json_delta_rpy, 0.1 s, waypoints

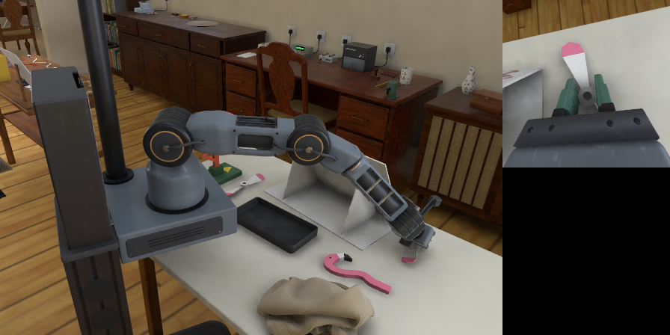R 696 -222 805, 67 25 -70, 34 -94 0, 28. Base. Camera -163 -895 1556, 38 79 -47, 90 -43 1

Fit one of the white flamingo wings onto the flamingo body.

{"arm": {"position": {"x": -0.2, "y": 0.1, "z": 19.3}, "rotation": {"roll": -0.6, "pitch": -0.3, "yaw": 0.3}, "grip": 0.00}}
